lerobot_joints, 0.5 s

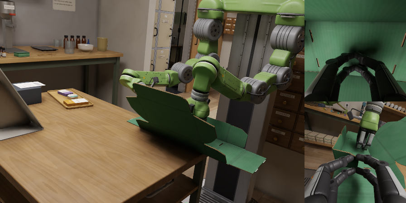R joints 16 -10 68 36 115 -128 28, 518 -86 917, 8 94 -35, 96 2 27, 3, tips 18 -10 141, 18 9 143, -18 7 141, -18 -6 141. L joints -13 10 51 53 65 -147 -13, 556 62 877, 1 -10 -99, -4 99 -10, 0, tips 19 3 145, 18 -6 146, -18 -5 146, -18 5 146. Torso joints 662. Base. Camera 1355 528 1277, -74 -61 -30, -65 75 9
{"right_j1.pos": 16.3, "right_j2.pos": -10.2, "right_j3.pos": 67.5, "right_j4.pos": 35.8, "right_j5.pos": 115.5, "right_j6.pos": -127.7, "right_j7.pos": 27.8, "right_grip.pos": 3, "right_thumb_x.pos": 17.6, "right_thumb_y.pos": -10.5, "right_thumb_z.pos": 141.2, "right_index_x.pos": 18.4, "right_index_y.pos": 8.7, "right_index_z.pos": 143.2, "right_middle_x.pos": -18.4, "right_middle_y.pos": 7.1, "right_middle_z.pos": 141.2, "right_ring_x.pos": -18.4, "right_ring_y.pos": -5.9, "right_ring_z.pos": 140.9, "left_j1.pos": -12.8, "left_j2.pos": 9.9, "left_j3.pos": 51.2, "left_j4.pos": 53.2, "left_j5.pos": 65.4, "left_j6.pos": -146.8, "left_j7.pos": -12.9, "left_grip.pos": 0, "left_thumb_x.pos": 18.7, "left_thumb_y.pos": 3.4, "left_thumb_z.pos": 145.3, "left_index_x.pos": 18.4, "left_index_y.pos": -6.0, "left_index_z.pos": 146.3, "left_middle_x.pos": -18.4, "left_middle_y.pos": -4.8, "left_middle_z.pos": 146.4, "left_ring_x.pos": -18.4, "left_ring_y.pos": 4.7, "left_ring_z.pos": 145.8, "t1.pos": 662.1, "forward.pos": 0.0, "left.pos": 0.0, "turn_left.pos": 0.0}

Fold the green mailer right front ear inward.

{"right_j1.pos": 11.4, "right_j2.pos": -12.8, "right_j3.pos": 67.8, "right_j4.pos": 39.2, "right_j5.pos": 111.1, "right_j6.pos": -120.1, "right_j7.pos": 27.0, "right_grip.pos": 14, "right_thumb_x.pos": 18.4, "right_thumb_y.pos": -16.9, "right_thumb_z.pos": 146.9, "right_index_x.pos": 18.4, "right_index_y.pos": 16.1, "right_index_z.pos": 146.5, "right_middle_x.pos": -18.4, "right_middle_y.pos": 16.3, "right_middle_z.pos": 146.6, "right_ring_x.pos": -18.4, "right_ring_y.pos": -16.3, "right_ring_z.pos": 146.3, "left_j1.pos": -12.9, "left_j2.pos": 9.9, "left_j3.pos": 48.3, "left_j4.pos": 54.5, "left_j5.pos": 63.4, "left_j6.pos": -144.1, "left_j7.pos": -14.9, "left_grip.pos": 0, "left_thumb_x.pos": 18.6, "left_thumb_y.pos": -18.2, "left_thumb_z.pos": 132.8, "left_index_x.pos": 18.4, "left_index_y.pos": 28.3, "left_index_z.pos": 123.9, "left_middle_x.pos": -18.4, "left_middle_y.pos": 28.1, "left_middle_z.pos": 124.1, "left_ring_x.pos": -18.4, "left_ring_y.pos": -27.2, "left_ring_z.pos": 125.3, "t1.pos": 661.0, "forward.pos": 0.0, "left.pos": 0.0, "turn_left.pos": 0.0}
